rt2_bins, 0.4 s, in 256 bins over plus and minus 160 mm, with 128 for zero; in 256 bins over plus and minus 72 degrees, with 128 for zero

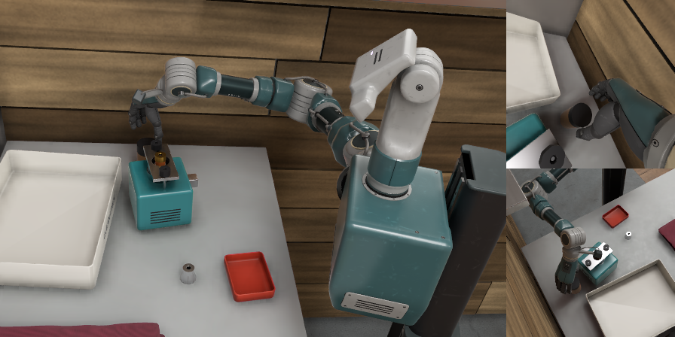R 595 -386 134, 0 0 -100, 83 -55 0, 78, tips 15 0 125, 21 93 126, 4 93 126, -12 94 122, -28 95 107. Base. Camera 183 781 953, 9 -80 -59, -98 -19 11

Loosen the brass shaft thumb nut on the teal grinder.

0 128 128 132 128 128 128 44 128 127 128 128 129 128 128 128 128 128 127 128 128 128 128 128 128 128
